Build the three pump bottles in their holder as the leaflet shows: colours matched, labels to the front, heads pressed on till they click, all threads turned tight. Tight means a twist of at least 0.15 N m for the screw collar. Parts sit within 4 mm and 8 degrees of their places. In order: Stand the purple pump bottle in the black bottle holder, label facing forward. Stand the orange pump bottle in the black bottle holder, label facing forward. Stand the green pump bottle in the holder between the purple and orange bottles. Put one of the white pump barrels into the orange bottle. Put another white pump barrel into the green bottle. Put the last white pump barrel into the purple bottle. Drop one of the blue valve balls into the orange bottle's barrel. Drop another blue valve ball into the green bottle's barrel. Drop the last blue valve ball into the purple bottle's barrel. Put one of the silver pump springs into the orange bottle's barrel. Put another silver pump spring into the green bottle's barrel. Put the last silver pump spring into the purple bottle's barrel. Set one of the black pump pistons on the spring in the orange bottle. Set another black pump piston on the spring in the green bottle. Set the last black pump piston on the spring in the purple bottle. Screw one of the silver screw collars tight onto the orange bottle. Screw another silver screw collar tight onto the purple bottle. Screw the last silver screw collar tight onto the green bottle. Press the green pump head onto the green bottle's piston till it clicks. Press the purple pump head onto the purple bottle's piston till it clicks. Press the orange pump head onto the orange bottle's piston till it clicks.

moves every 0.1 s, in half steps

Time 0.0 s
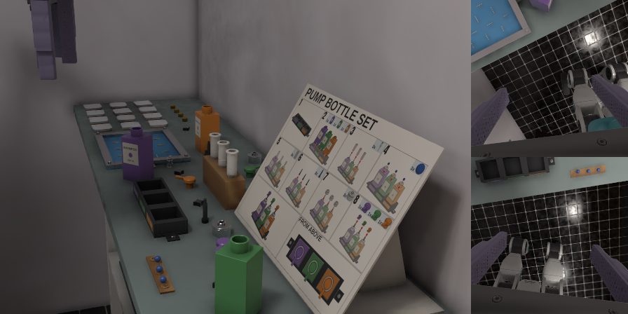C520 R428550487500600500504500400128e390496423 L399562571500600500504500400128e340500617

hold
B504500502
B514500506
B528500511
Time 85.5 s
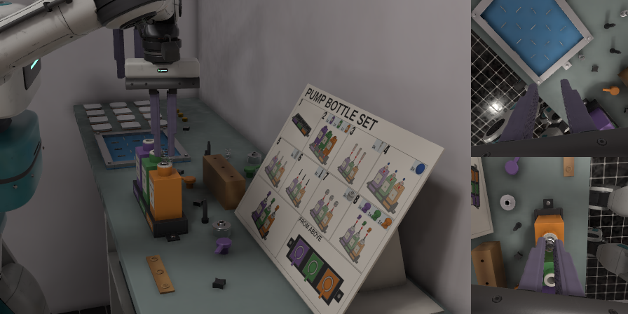C520 R468593506500600500401500486013e466514432 L438576595500600500597500475035e382534640

R500510500
hold
hold
hold
R500510500
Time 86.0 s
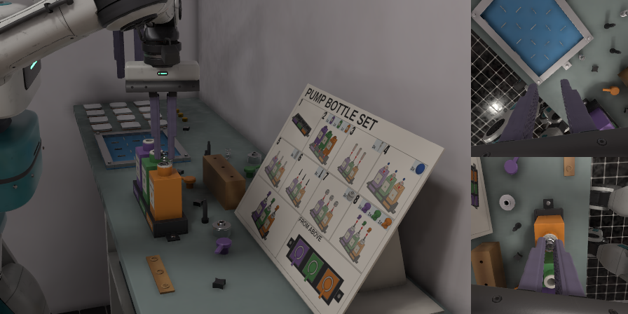C520 R468594506500600500401500486013e467514432 L438576595500600500597500475035e382534640

R500518500500500500510
R500514500500500500508
hold
hold
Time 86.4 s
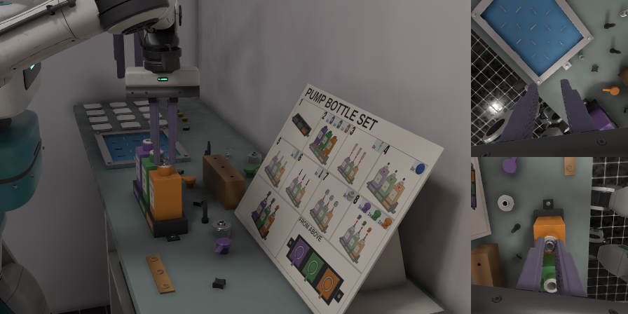C520 R468597506500600500401500486016e467515432 L438576595500600500597500475035e382534640

hold
R500500500
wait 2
R502474489 L526502505500504500500
R507450476500502500500 L553508511500508500497
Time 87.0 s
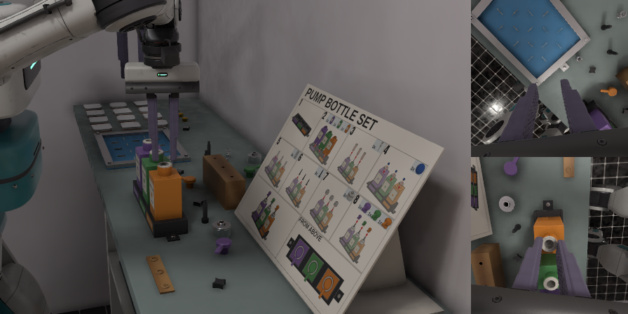C520 R468595505500600500401500486021e467515431 L440576596500600500597500474035e384533639

R516442452500504500500e475478450 L574522513500512500500
R520444430500506500500e469482431 L587536516500514498500
R521450418500506500500 L590546518502516498500
R524456413500504500500 L588550518502518498495
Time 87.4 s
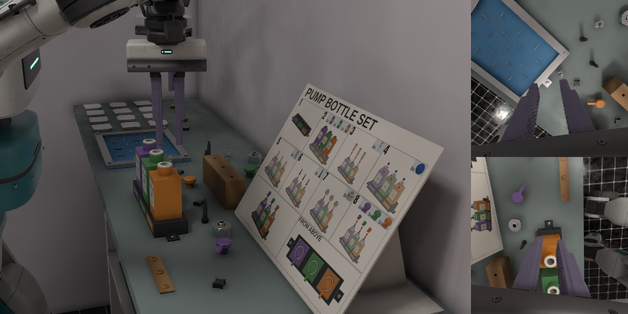C520 R473581489500600501400501490021e460512417 L460585600499600500593501463027e395532637

R526464411498504500500 L587552516500518498500e554500482
R527468408498506500500 L585556517500518498500
R526476411498506500500 L583560517502520498500
R523486417498504500500 L581562515502520498500
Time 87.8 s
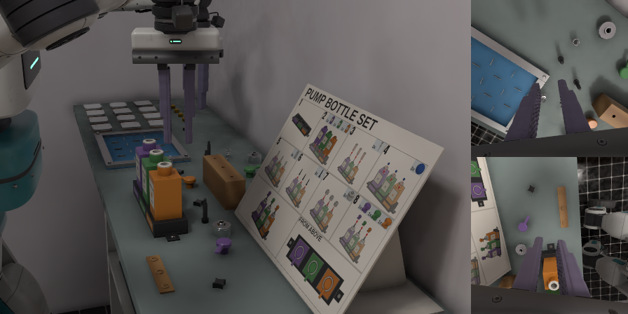C520 R478575471500600501400500493021e453515400 L476595603499600500587501451027e408534633

R517498437e473514461 L579566514502518498500
R512508459498502500500 L573570515501516496500
R508508480 L562574513499516496500
L551574510500514498500
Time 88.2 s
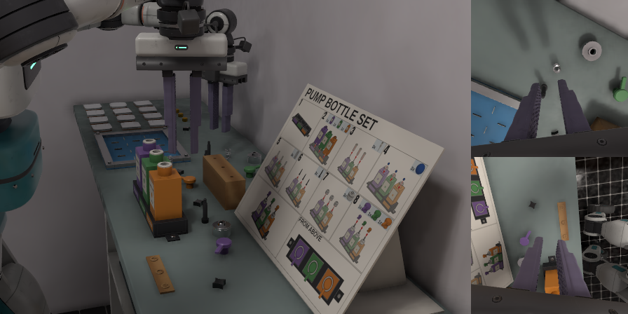C520 R481576461500600500400500495021e448518394 L493613607499600499580500439027e420539627

R500500500 L534562505502510498500
L517546503502506498500
L507524503
hold
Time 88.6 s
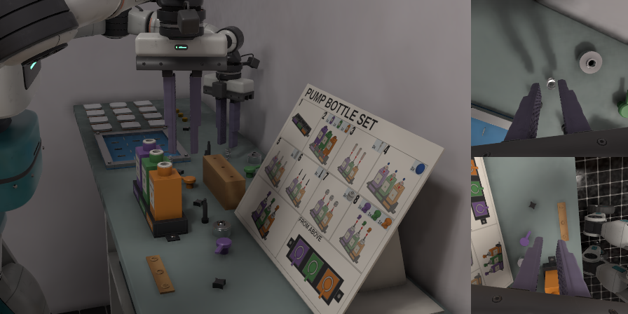C520 R481576461500600500400500495021e449518394 L496621607500600500577500436027e424544624

hold
hold
hold
L502512498
L503522497
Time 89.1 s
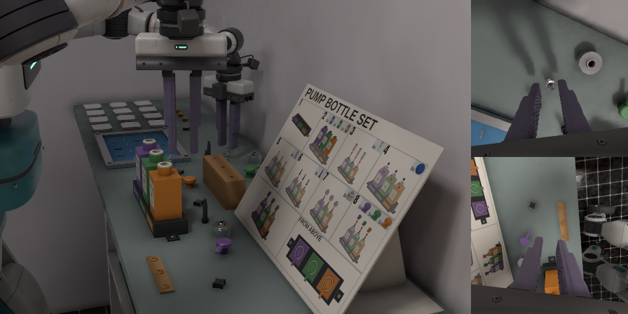C520 R481576461500600500400500495021e449518394 L496622607500600500577500436027e424544624

L502524498
L500520500
L500512500
hold
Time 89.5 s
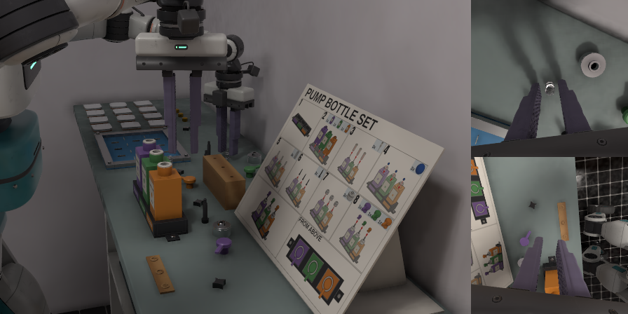C520 R481576461500600500400500495021e449518394 L497626607500600500577500436027e424546623

hold
L500500500500500500482
hold
hold
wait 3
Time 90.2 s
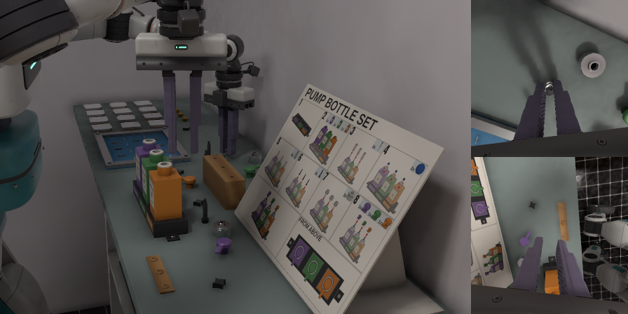C520 R481576461500600500400500495021e449518394 L497626607500600500577500436013e425546623

hold
L500500500500500500495
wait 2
L496472491e495482503
L489446476e495468503
L480434453
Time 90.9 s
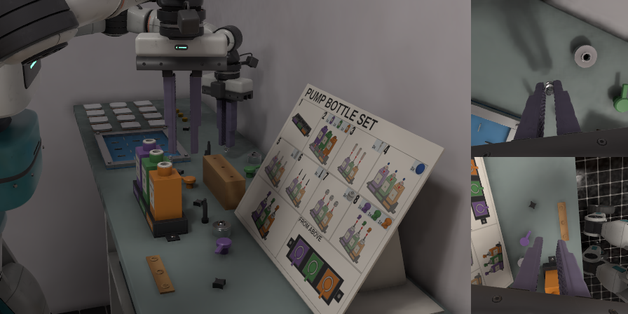C520 R481576461500600500400500495021e449518394 L495619603500600500577500436013e424543624

L472438434
L468440425
L464448418
L463452414
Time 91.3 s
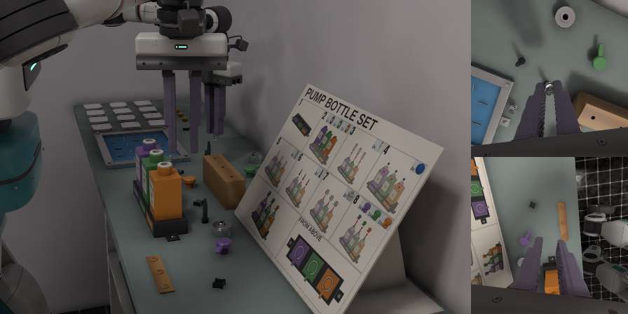C520 R481576461500600500400500495021e448519394 L488606586500600501577500436013e423537624

L463456414
L463460414
L463462412
L462464410e521470473
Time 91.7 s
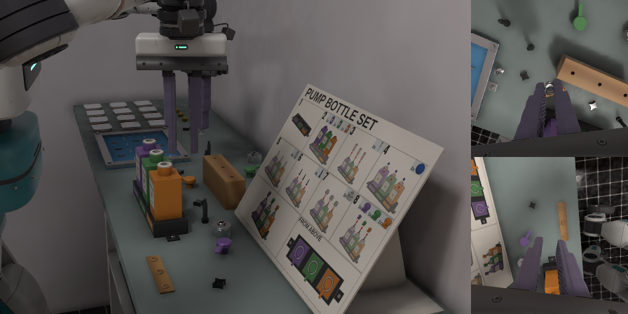C520 R481576461500600500400500495021e449519394 L480597567500600501577500436013e426532620

L462466410e524468468
L462468410e525470464
L462468410
L462470408
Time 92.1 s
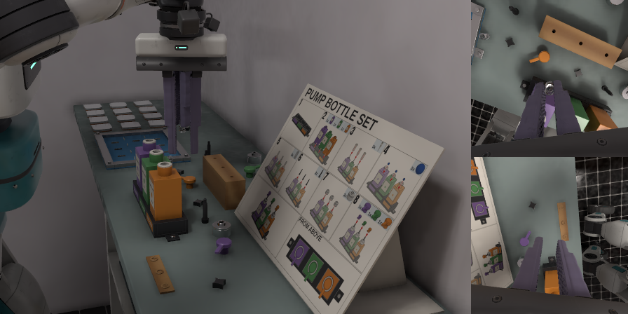C520 R481576461500600500400500495021e449518394 L472591549500600501577500436013e432525612

L462474408
L463480412
L466482417
L472492436
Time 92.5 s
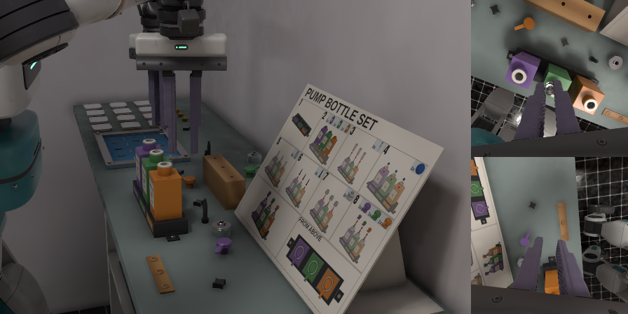C520 R481576461500600500400500495021e449518394 L464586528500600501577500436013e438520599

L481504457
L491512477
L498516492
L500516500
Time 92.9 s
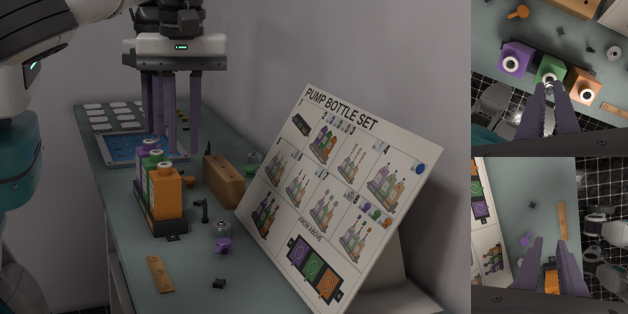C520 R481576461500600500400500495021e449518394 L462588523500600500577500436013e440520595

L500510502
L500504500
L500502500
hold
hold
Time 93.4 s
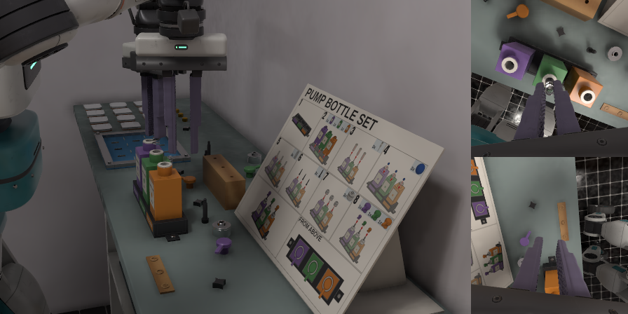C520 R481576461500600500400500495021e449518394 L462589523500600500577500436013e441521595

L500512500
L500522500
L500524500e502504500
L500520500
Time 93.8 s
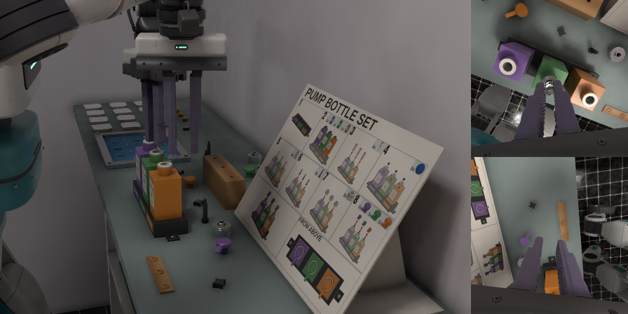C520 R481576461500600500400500495021e449518394 L462592523500600500577500436013e441522595

hold
hold
hold
L500510500
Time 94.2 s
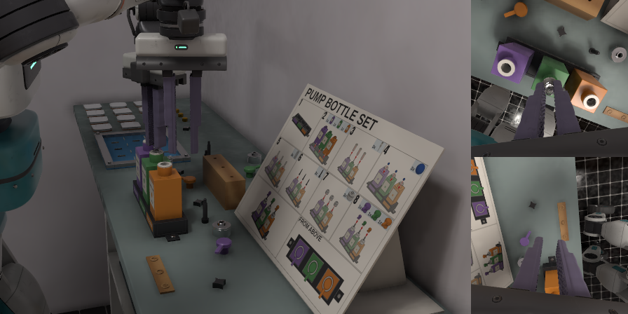C520 R481576461500600500400500495021e449518394 L462594523500600500577500436013e441522595

L500518500500500500510
L500514500500500500508
hold
hold
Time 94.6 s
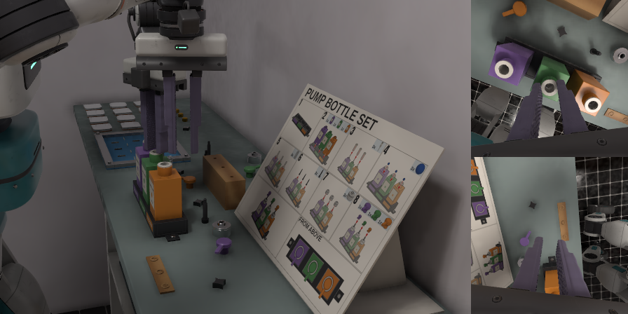C520 R481576461500600500400500495021e449518394 L462597523500600500577500436023e442523595

hold
hold
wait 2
L501486522500492500500
L500474549500482500500
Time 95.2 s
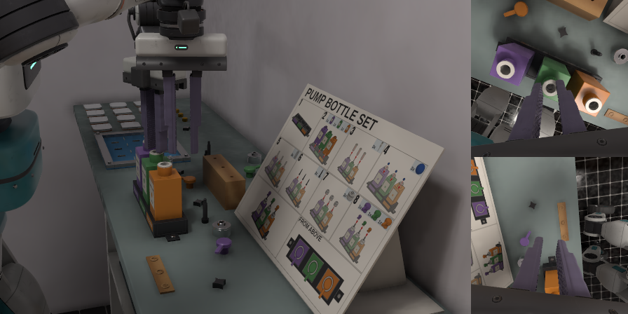C520 R481576461500600500400500495021e449518394 L462596525500600500579500438021e441523597

L498476578500472500500
L498488597500464500504
L498500605500458500500
L498508607500456500506e434508575
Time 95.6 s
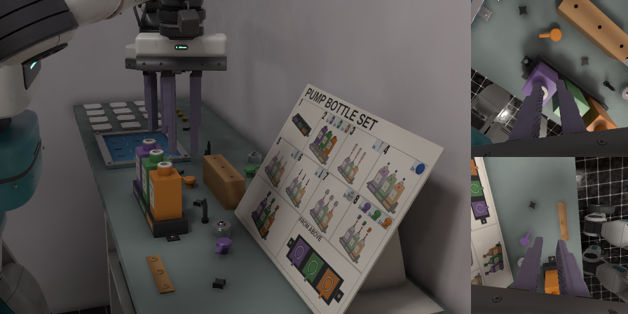C520 R481576461500600500400500495021e449518394 L461593545500600500592500461021e430524613

L498514605500456500500
L497520603500454502500
L499528602502454502500
L498536598502454500500
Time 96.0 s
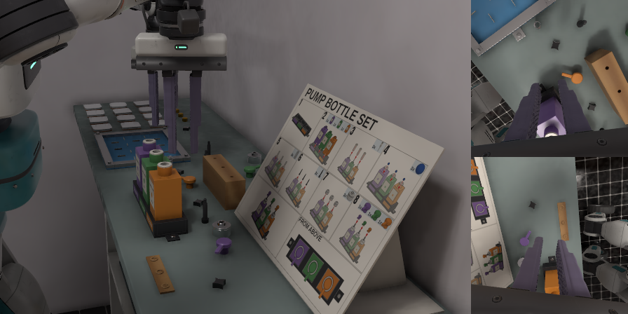C520 R481576461500600500400500495021e448518394 L461596565500600499600500490027e415528628

L497548593502456500500
L498558584502458500500e447528532
L500570567502462500500e465526520
L501576551500466500500
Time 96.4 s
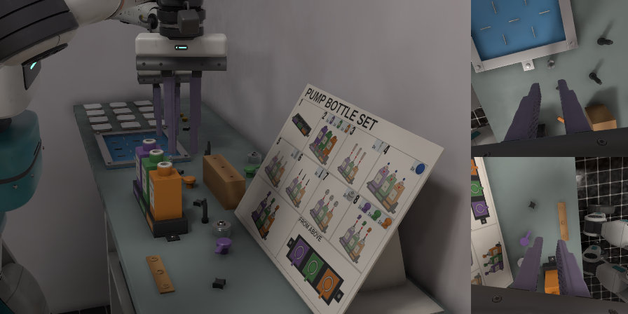C520 R481576461500600500400500495021e449518394 L460610586500600500596500527027e403535635

L500568531500474500500
L501550512502484500500
L500526502
L500508500500498500500
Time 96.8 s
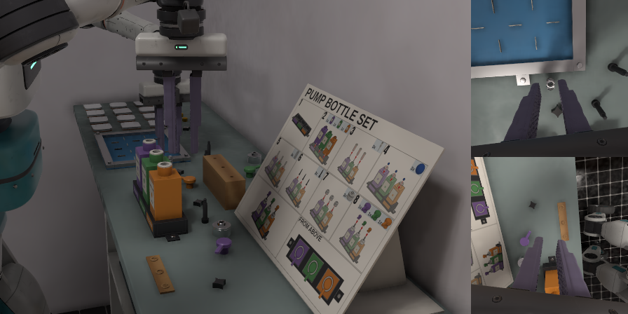C520 R481576461500600500400500495021e449518394 L460621590500600500592500540027e402539636

hold
hold
L502510500
L504522499
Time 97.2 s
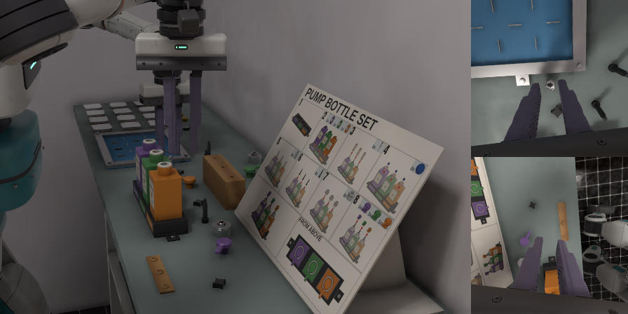C520 R481576461500600500400500495021e449518394 L460621590500600500592500540027e402540636

L502524500
L500518500
L500510500
L500504500
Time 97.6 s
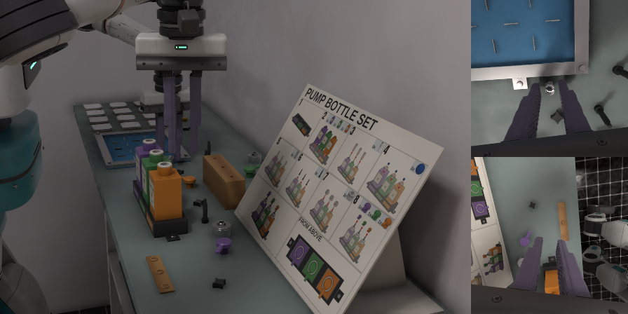C520 R481576461500600500400500495021e449518394 L461626590500600500592500540027e403541636

hold
L500500500500500500481
hold
hold
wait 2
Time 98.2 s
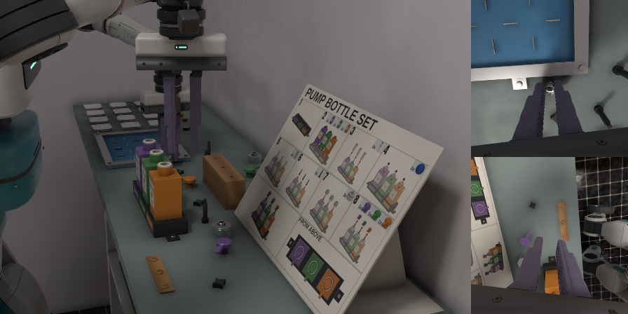C520 R481576461500600500400500495021e449518394 L461626590500600500592500540014e403541636

hold
hold
hold
L499472494
L499442484
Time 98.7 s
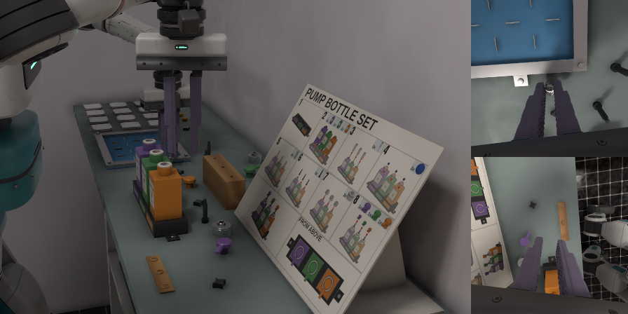C520 R481576461500600500400500495021e449518394 L461622589500600500592500540013e403541636

L496426464e510466492
L495422446
L492426434
L490430426
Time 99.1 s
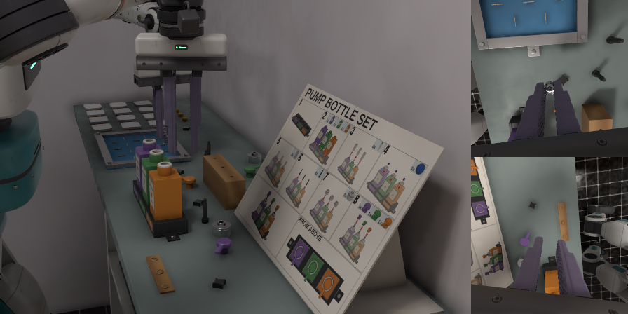C520 R481576461500600500400500495021e449518394 L459605577500600500592500540013e407533633

L491436420
L492440416
L492444416e546454455
L492448414
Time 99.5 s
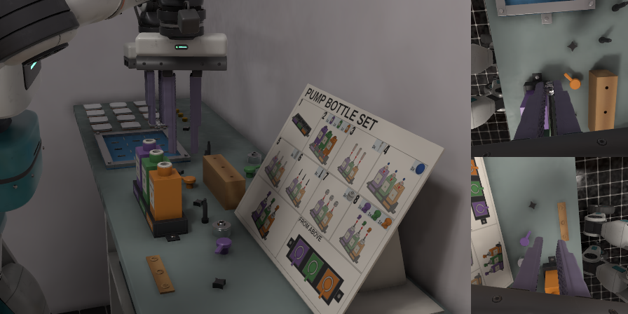C520 R481576461500600500400500495021e449518394 L458592559500600500592500540013e418524624

L492456414
L491466418
L493480436
L495496456
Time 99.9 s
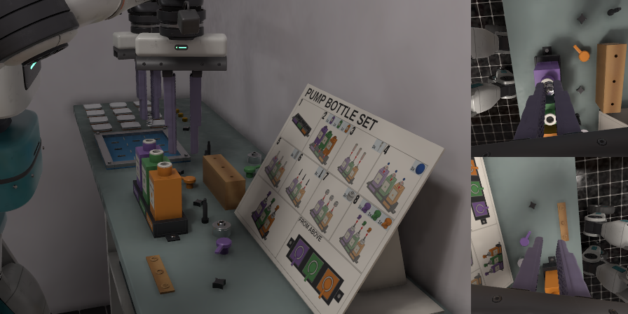C520 R481576461500600500400500495021e449518394 L456586543500600500592500540013e427517613

L497510478
L500516492
L502514500
L500510502
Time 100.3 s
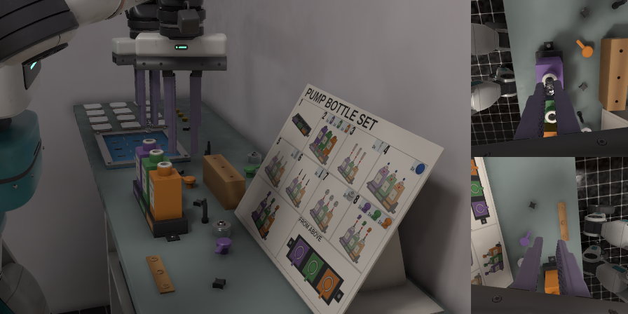C520 R481576461500600500400500495021e449518394 L456589541500600500592500540013e429518611

hold
L500502500
hold
hold
L500512500
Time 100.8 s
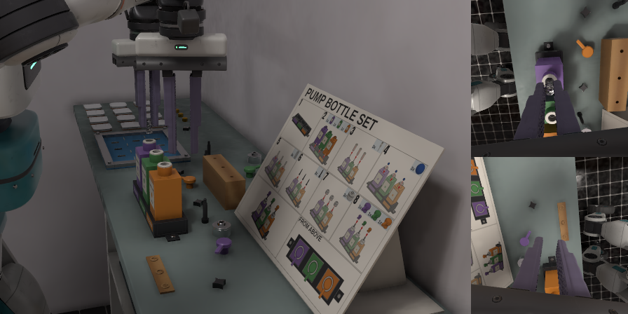C520 R481576461500600500400500495021e449518394 L456589541500600500592500540013e429518611

L500524498
L500524498
L500518500e502500498
L500510500
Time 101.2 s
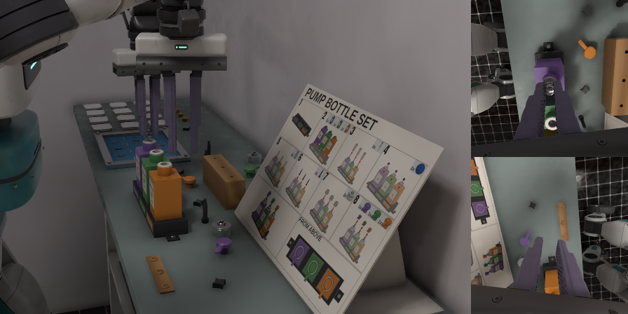C520 R481576461500600500400500495021e449518394 L456594541500600500592500540013e430519611

L500504500
hold
hold
L500510500
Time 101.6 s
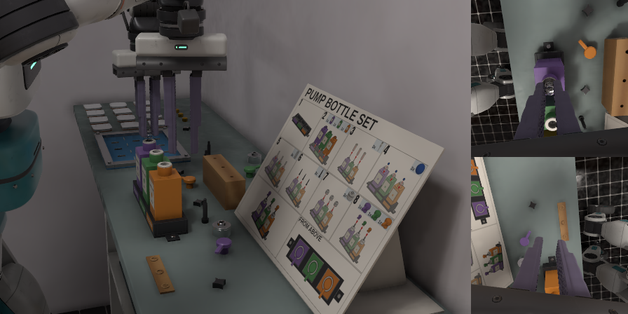C520 R481576461500600500400500495021e449518394 L456594541500600500592500540013e430519611

L500518500500500500510
L500514500500500500508
hold
hold
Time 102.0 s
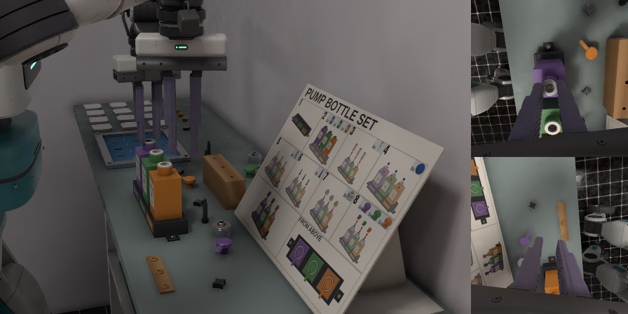C520 R481576461500600500400500495021e449518394 L456597541500600500592500540021e430521611

hold
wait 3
R505484476 L516482486
R510470451 L532466469
R513480428 L552470448
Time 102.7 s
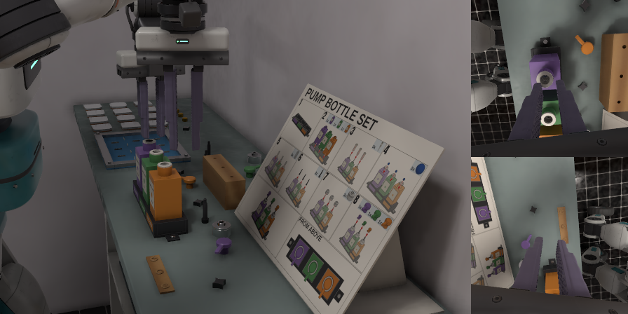C520 R482573458500600500400500495021e446519391 L458594539500600500592500540021e432519607

R515500417 L567486432
R513518434 L575504429
R508526459 L573518429
R502518481 L568538434
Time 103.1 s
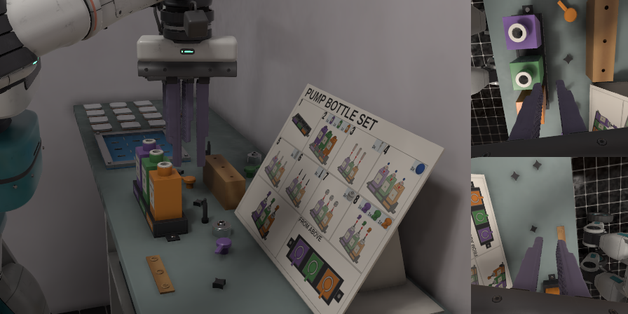C520 R485574443500600500400500495021e440525384 L473592524499600500592501540021e443521590

L561556442
L548574455
L534580468
L519570484e511530477
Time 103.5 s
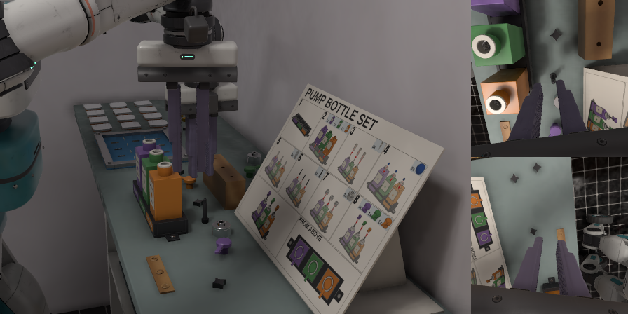C520 R485576441500600500400500495021e440526384 L485608512499600500592501540021e450530577

R500500500 L507552494
L502528500
L500510500
hold
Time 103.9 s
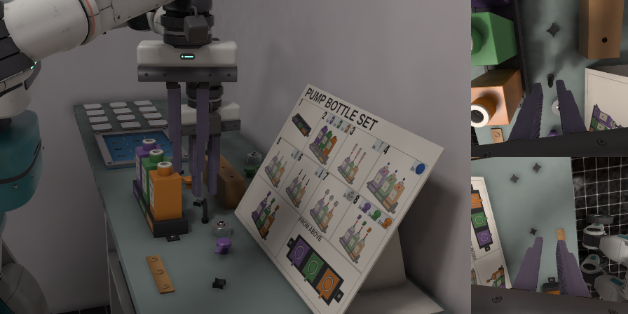C520 R485576442500600500400500495021e440526384 L486615512500600500592500540021e450533576

hold
L502518500
L504536499
L502540500
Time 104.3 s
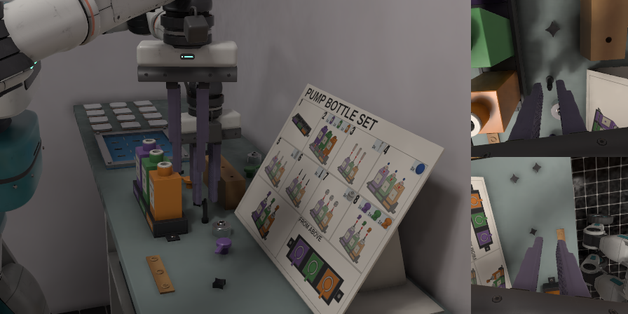C520 R485576441500600500400500495021e440526384 L487620511500600500592500540021e451535575

L500534500
L500520500
hold
hold
